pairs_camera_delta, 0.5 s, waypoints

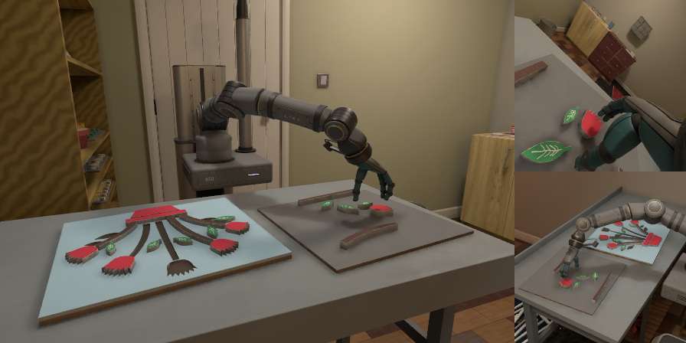R 294 64 835, -1 97 25, 97 -5 23, 69, tips 13 -1 105, 18 80 106, 3 80 106. Base. Camera 329, -2 -97 -24

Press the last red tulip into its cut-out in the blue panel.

position x=+35 y=+12 z=+13 rotation rx=-0.2 ry=+0.8 rz=-1.0 thumb thumb_x=+0 thumb_y=+0 thumb_z=+0 index index_x=+0 index_y=+0 index_z=+0 middle middle_x=+0 middle_y=+0 middle_z=+0 | base forward=+0 left=+0 turn_left=+0.0
